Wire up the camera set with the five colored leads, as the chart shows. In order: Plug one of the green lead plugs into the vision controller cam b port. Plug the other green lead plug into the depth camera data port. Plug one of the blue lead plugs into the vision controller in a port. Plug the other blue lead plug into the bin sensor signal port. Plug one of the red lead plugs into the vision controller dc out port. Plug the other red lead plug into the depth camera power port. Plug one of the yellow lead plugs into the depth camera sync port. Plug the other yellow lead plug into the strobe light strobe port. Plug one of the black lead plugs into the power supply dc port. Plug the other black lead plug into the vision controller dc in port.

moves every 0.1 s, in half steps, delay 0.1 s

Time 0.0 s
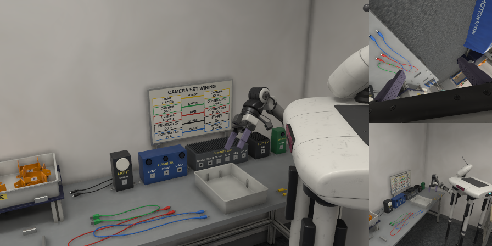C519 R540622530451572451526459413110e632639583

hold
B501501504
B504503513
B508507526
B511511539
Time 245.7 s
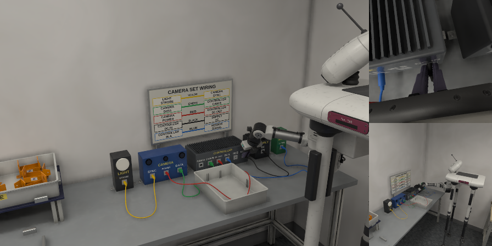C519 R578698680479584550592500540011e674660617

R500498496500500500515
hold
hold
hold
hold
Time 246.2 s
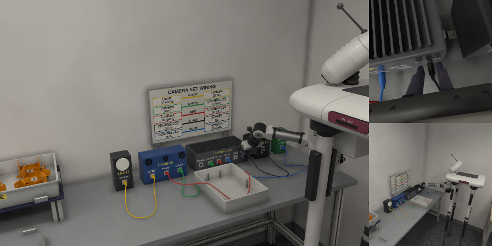C519 R578698679478584550592500540026e674660617

hold
R503490497
R506470493
R520456496
R546454506e535474485
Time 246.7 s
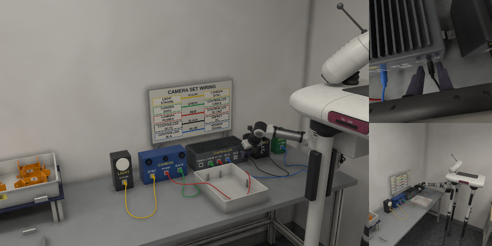C519 R579695679479584550592500540026e675659616

R570466519e549480472
R584484531e552494464
R588498535e545498464
R586504536
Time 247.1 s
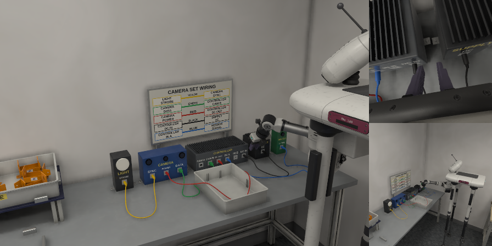C519 R592688682478584550592500540026e684655611

R572506529
R554512522
R531510515
R513506505
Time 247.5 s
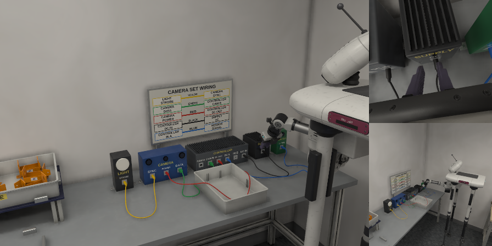C519 R608689689478584550592500540026e691656605

hold
R500500500
hold
R498506501
R499516503
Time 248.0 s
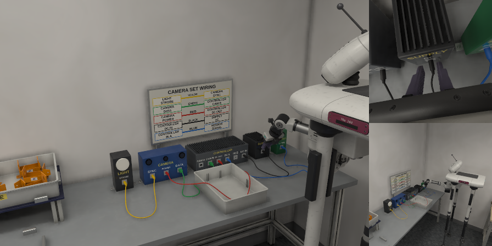C519 R609690690478584550592500540026e691657604

R498524505
R498528505e496506502
R498526505
R501524506
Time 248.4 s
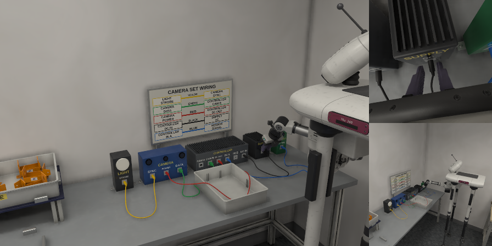C519 R609695690478584550592500540026e691659604

R500520504
hold
hold
R499498498500500500474
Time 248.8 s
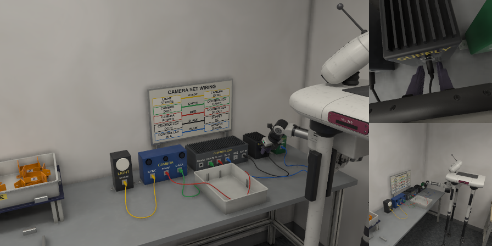C519 R609699691478584550592500540026e690661604

hold
R500500500
hold
hold
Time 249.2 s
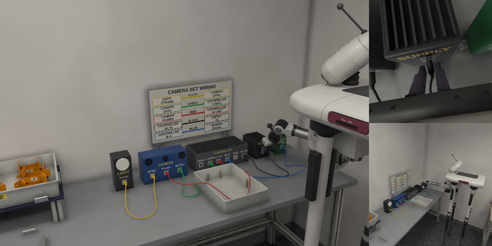C519 R609698691478584550592500540013e690661604

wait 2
R497500503
R497502508
R494502511
R493502514
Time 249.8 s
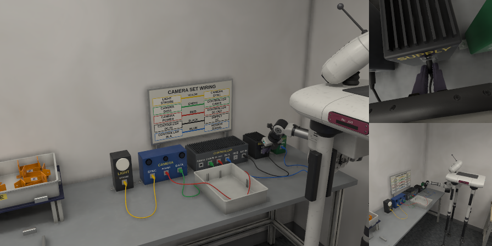C519 R609698691479584550592500540011e690660605

hold
hold
R497502508
R498502505
